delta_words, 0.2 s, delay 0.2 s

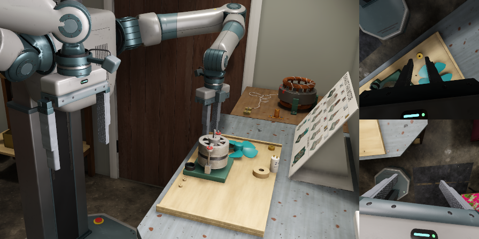R -192 372 702, 0 100 0, -54 0 -84, 128. L 131 564 1242, 0 100 0, 72 0 69, 36. Base. Camera 635, 1 39 92, 100 -4 0

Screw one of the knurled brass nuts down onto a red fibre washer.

R right 0 L left 1 down 24 away 6 ccw 4 B500500500
